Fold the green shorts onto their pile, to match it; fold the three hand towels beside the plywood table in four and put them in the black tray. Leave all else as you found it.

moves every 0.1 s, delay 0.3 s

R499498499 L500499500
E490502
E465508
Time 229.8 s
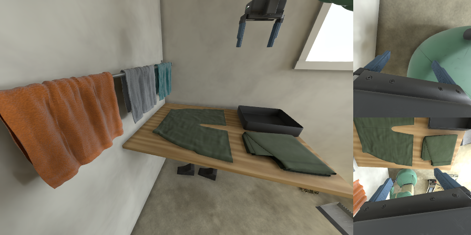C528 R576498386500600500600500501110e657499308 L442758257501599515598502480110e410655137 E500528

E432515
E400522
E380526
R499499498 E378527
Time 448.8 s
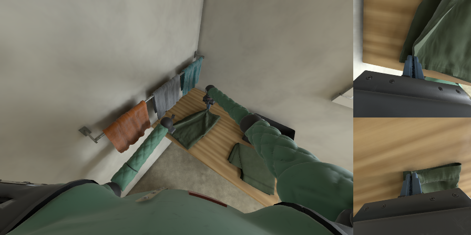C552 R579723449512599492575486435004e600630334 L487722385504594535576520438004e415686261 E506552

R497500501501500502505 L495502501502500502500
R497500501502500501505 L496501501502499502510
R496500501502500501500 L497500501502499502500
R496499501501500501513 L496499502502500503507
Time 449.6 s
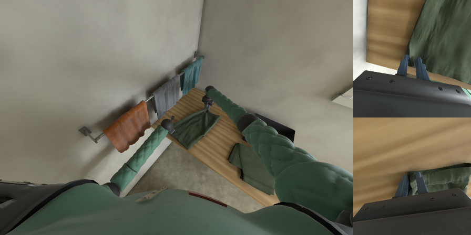C552 R576726451506600495576492435021e596631335 L483726387497592540575528440021e414685261 E506552

R490497505504500502500 L493498504503499504500
R488498507505500503500 L491498507503499504500
R484497509505500504500 L489498508503499504500
R482497510506500504503 L487498509504499505500
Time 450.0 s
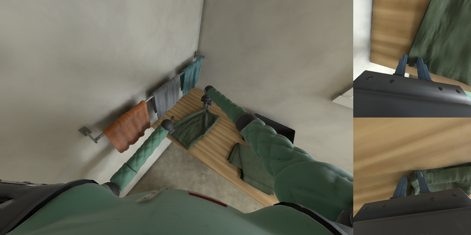C552 R574726453504600498576495435028e595631335 L481726388494591542575532442027e413685261 E506552

R485497508506500504500 L489498508504499505500
R488496505506500503504 L493497506504499504503
R494491499505500501500e501499500 L498493500504500501500
R497485492504500499500e512501496 L502488493503502497506
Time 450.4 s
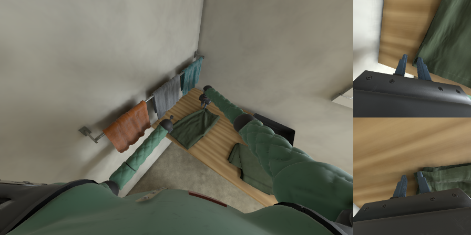C552 R567726458498600506576505435031e592632335 L476726393486587547573541445027e412684263 E506552

R502475485503500498500e523503490 L505480486502502494500
R502467480503500498503e529504486 L508474481502502494500
R505459475503500498500e535502483 L511468476502502494500
R505460472503501499500e533500483 L512468475502502494500
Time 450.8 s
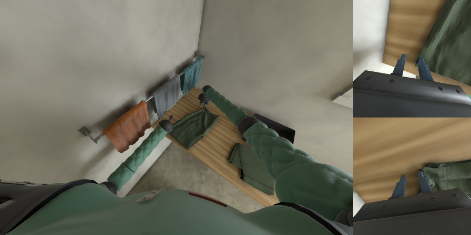C552 R565722456498599512576509435032e598633332 L476722391488586550573542446033e410684261 E506552

R504474481e518499491 L508479483
R501489493500500500500 L503492494500500499503
hold
hold
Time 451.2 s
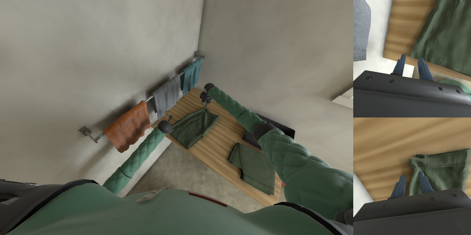C552 R567707447501599517576510435035e616635324 L480710383497585553575537445033e407685255 E506552

R499499499
hold
hold
hold
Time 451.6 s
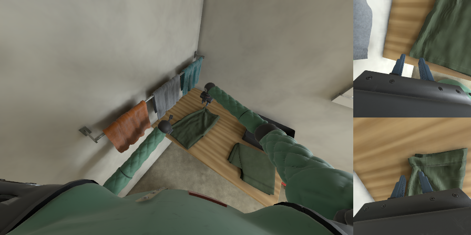C552 R567706447501599516576510435035e618635323 L481710382497585552575536445036e407685254 E506552

L499499499
hold
hold
R500498500
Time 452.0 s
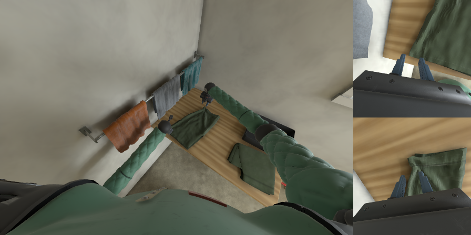C552 R567706447501599516576510435035e618635323 L481710382497585553575537445036e407685254 E506552

hold
R500498499
L499499499
hold
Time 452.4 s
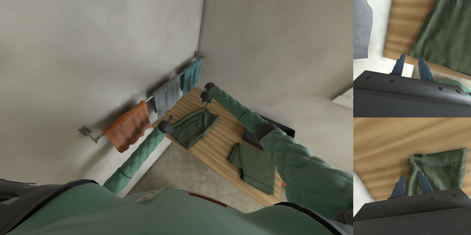C552 R567706447501599516576510435035e618635323 L481710382497585553575537445036e407685254 E506552

hold
R500498499 B497502496
B490507485
B479515470
B469523455
B461530442
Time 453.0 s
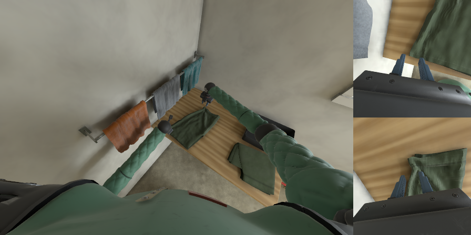C552 R567706446501599516576510435035e618635320 L480710382497585552575536445036e406685253 E506552

B455535433
B453537429
B454536430
B456534434
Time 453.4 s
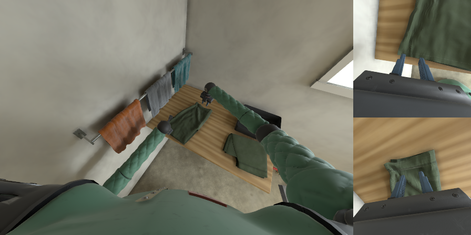C552 R566706445501599516576510435035e618635320 L479710380497585553575537445036e405685251 E506552

B461530442
B469524453
B478516468
B489507485
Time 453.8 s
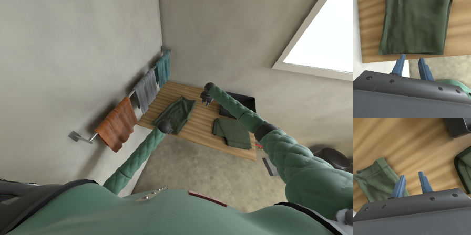C552 R567706448501599516576510435035e618635321 L480710384497585553575537445036e406685256 E506552

hold
hold
hold
L500497497
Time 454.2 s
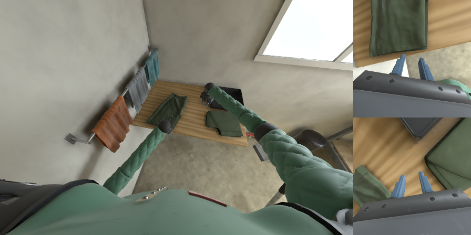C552 R567706448501599516576510435035e618635325 L481710384497585553575537445036e408685256 E506552

hold
hold
hold
hold
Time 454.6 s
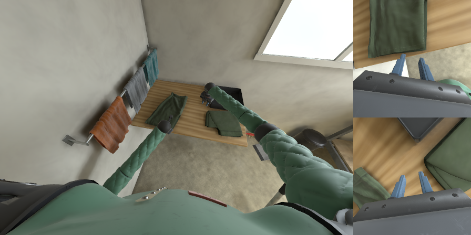C552 R567707446501599516576510435035e617635322 L480710382497585552575536445036e406685253 E506552

hold
hold
E502496
E507486
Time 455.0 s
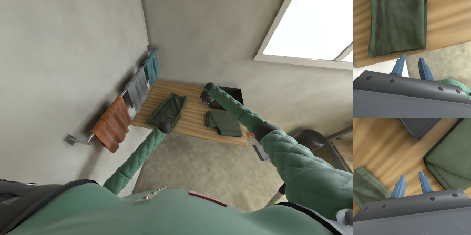C552 R567706447501599516576510435035e618635323 L481710383497585553575537445036e407685254 E506552

E512476
E513475
hold
hold
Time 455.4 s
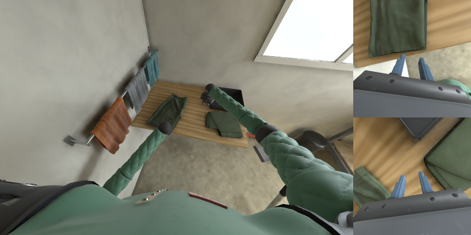C550 R570706445501599516575510434035e619635321 L483710382498585553574537444036e407685255 E506550

hold
hold
hold
hold
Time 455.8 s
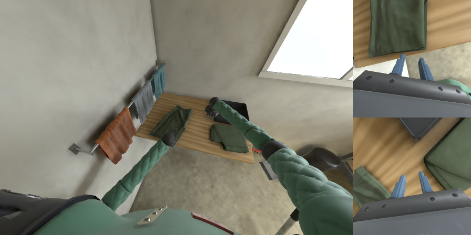C546 R578708442502599516572510432035e623637316 L488712383500585553572537441036e408687258 E509546

R499498498
R496498496501497499500 L496499499500497498500
R493497493501495498504 L493499500500495496504
R490497491501493498500 L491499500500493494500
R488497491502492497500 L490498501501492494507
R489498491502492497500 L490498501501492493500
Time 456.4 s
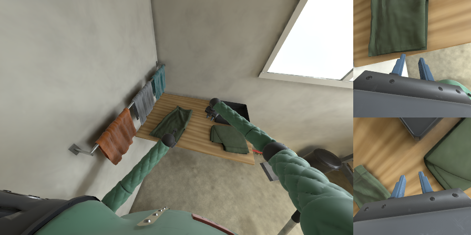C546 R577708441502599517574510434035e623637315 L488712382500585553574535443036e408687257 E509546

R488497490502491497505 L490499501500492493504
R487497490502490497500 L489500501500491493500
R486497489502490497503 L489499501500490492503
R485497489502490496500 L488499501500489492500
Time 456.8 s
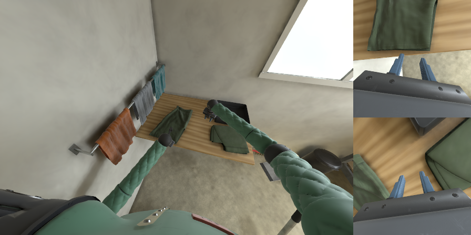C546 R573707438504598520582508443044e625638314 L484712383502585553583528452047e410688253 E509546

R485497488502489496503 L487499501501489492505
R483497487502488496500 L487499502501489491500
R483497487502488496503 L487499502500489490504
R482497487503488496500 L487500502500488490500
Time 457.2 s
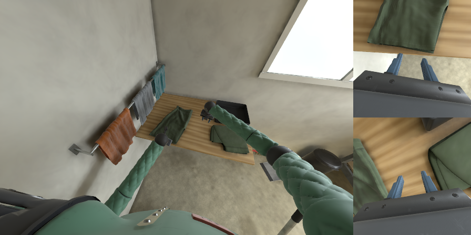C546 R566707433506597524591505458050e627639311 L478712384504584554593516467055e413689247 E509546

R482498486503488496504e501498502 L486499502501487490504
R481498485503487495500 L486499502501487490500
R480497485503486495504 L486500502500486490505
R478498485502486495500 L486500503500486489500
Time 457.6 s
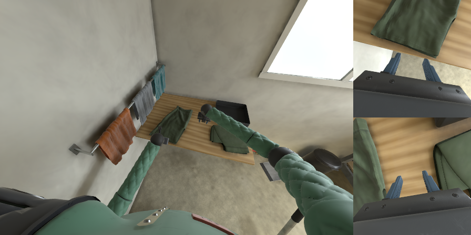C546 R560706428507596529596501473057e628639310 L474712385507583555598504482063e417690243 E509546

R478498485502486495503 L486499503501486489505
R477498485503485495500 L486499503501486489500
R477498485503485495504 L486500503500485488506
R477498484503485495500 L486500502500485488500
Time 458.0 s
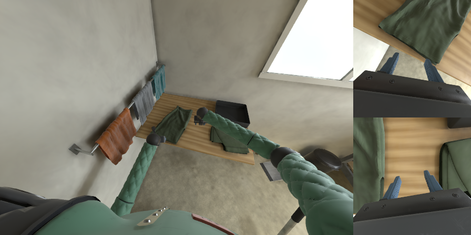C546 R551706422508594534600494492064e630638310 L468712387509582557599488502073e424691238 E509546

R477498484503485495505 L486500503500485488504
R476498483503485494500 L486500503500487489500
R475499482502486492505e492497509 L487500503500488489503
R472500480502487490500e488497511 L485501504500489489500
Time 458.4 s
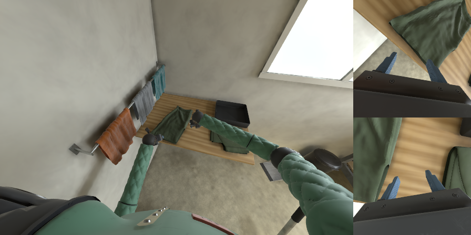C546 R541705415506591540597486517073e630638310 L461713388510580560592469526083e435692233 E509546

R471501479502488489505e484499512 L485502504499491490504
R470503478502488488500 L485502504499492490500
R469504478502488488505 L485502505499491490504
R467505476502488488500 L485503505499491490500
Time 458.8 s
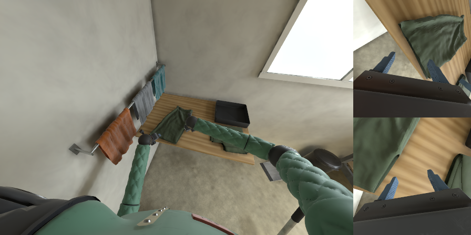C546 R529706407510589545589472535083e627637313 L455714390513578561580456539090e440692232 E509546

R468506476502488488505 L485503505499491490503
R468508476502488488500e475502513 L485504505499491490500
R471507479502489489500 L488504504500492490500
R481504486501492493500 L493502502500494494500
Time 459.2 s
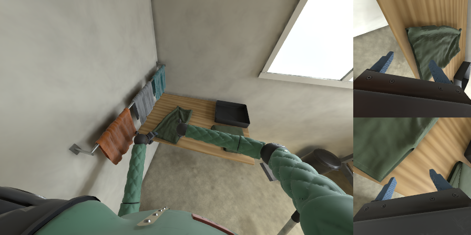C546 R516709397517584551575456549093e619639317 L449716393517577562567445550097e444693234 E509546

L498500500500498498500
R501499499
L500498499
hold
